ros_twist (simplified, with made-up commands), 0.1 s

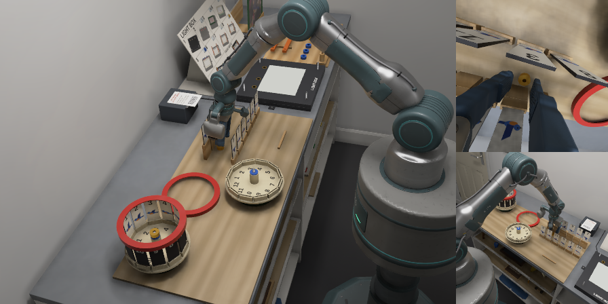R 585 -312 59, 15 3 -99, 29 96 7, 35. Base. Camera 455 1032 1175, 6 -75 -65, -100 -2 -7

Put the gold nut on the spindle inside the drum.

twist: {linear: {x: 0.000, y: 0.000, z: 0.000}, angular: {x: 0.00, y: 0.00, z: 0.00}}
gripper: {position: 0.035}
cmd_vel: {linear: {x: 0.000, y: 0.000}, angular: {z: 0.00}}
